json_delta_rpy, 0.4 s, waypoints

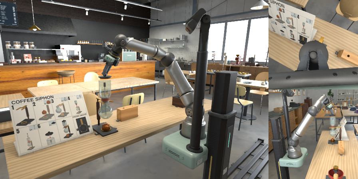R 432 414 397, 43 26 -86, 52 -86 0, 20. Base. Camera -537 963 525, 76 -62 -21, -63 -78 1

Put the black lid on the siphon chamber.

{"arm": {"position": {"x": 2.1, "y": 3.7, "z": -18.4}, "rotation": {"roll": 0.1, "pitch": 0.1, "yaw": 0.5}, "grip": 0.09}, "base": {"forward": 0.0, "left": -0.5, "turn_left": 0.0}}
